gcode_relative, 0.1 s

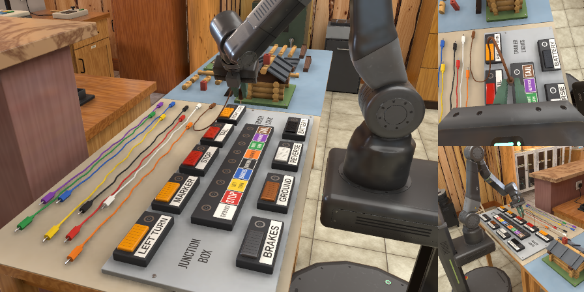R 427 -125 164, 0 -55 -84, -100 0 0, 13. Base. Camera 181 868 532, 26 -85 -46, -95 -30 0

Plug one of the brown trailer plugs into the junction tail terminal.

G91 G1 X-4.8 Y-11.5 Z-16.8 A-1.4 B0.1 C-0.1 S0.0
